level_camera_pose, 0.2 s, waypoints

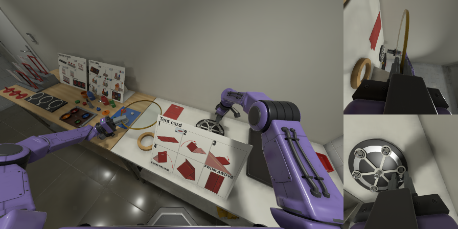R 327 597 531, 1 100 6, 73 -5 68, 20. L -287 522 471, 89 -9 44, -8 -100 -3, 11. Base. Head 0 46. Camera 671, 0 72 70, 100 0 0
R582649383501600506573495568020 L428631368589491544492400497011 B500500500 E500500

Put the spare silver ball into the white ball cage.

R582651383501600507573495568000 L428630367589488544489401495000 E499499
